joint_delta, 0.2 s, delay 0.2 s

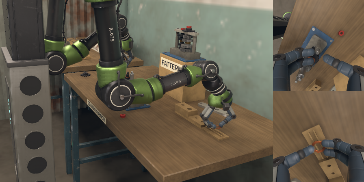R joints 1 -1 103 -13 -64 -159, 526 -247 33, 0 0 -100, -94 33 0, 17, tips 0 -17 129, 12 15 130, -12 18 130. L joints 7 -16 139 -11 -88 -162, 370 272 152, -5 -4 -100, 89 46 -6, 18, tips 0 18 129, 12 -17 130, -12 -16 131. Torso joints 704. Base. Camera -230 -1048 529, 43 84 -32, 90 -44 3

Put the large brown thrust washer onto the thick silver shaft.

R360473602446403571485t500504498i500498499m500498499 L546508504494496502501t500500500i500499500m500500500 B500500500
